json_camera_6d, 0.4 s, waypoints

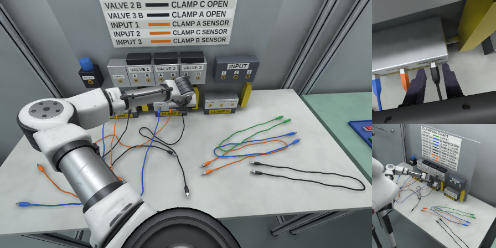R -19 -73 782, -4 20 98, 100 -5 5, 29. Base. Head -4 48. Camera 602, 0 -67 -74
{"arm": {"position": [-0.019, -0.073, 0.782], "rotation": [-0.058, -0.979, 0.196, 0.998, -0.050, 0.049], "gripper": 0.029}, "base": [0.000, 0.000, 0.000], "head": [-0.070, 0.838]}

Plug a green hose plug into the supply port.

{"arm": {"position": [-0.003, -0.061, 0.731], "rotation": [-0.030, -0.980, 0.197, 0.999, -0.025, 0.027], "gripper": 0.029}, "base": [0.000, 0.000, 0.000], "head": [-0.070, 0.837]}
